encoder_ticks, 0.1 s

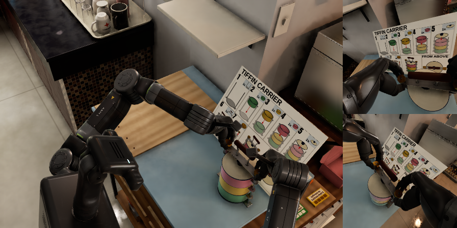R joints 118 29 -70 73 -78 78 -166, 617 -67 199, -18 23 -96, 77 63 0, 22, tips 15 27 124, 24 63 126, 6 65 125, -10 40 66, -21 39 59. L joints 133 25 -88 95 75 -99 111, 591 76 198, 19 -23 -96, -78 -63 0, 21, tips 15 -29 124, 24 -65 125, 6 -65 125, -10 -40 66, -21 -39 59. Torso joints 115. Base. Camera 111 -484 1088, 30 62 -73, 90 -43 1
3390,2380,1252,2873,1162,2940,156,22,15,27,124,24,63,126,6,65,125,-10,40,66,-21,39,59,3566,2334,1050,3134,2904,922,3309,21,15,-29,124,24,-65,125,6,-65,125,-10,-40,66,-21,-39,59,115,0,0,2048

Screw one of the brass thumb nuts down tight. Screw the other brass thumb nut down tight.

3392,2383,1250,2879,1158,2937,170,4,16,41,121,23,58,124,6,58,123,-10,40,63,-20,39,56,3564,2337,1051,3135,2904,926,3303,5,16,-39,121,23,-60,124,6,-59,123,-10,-40,63,-20,-39,57,115,0,0,2048
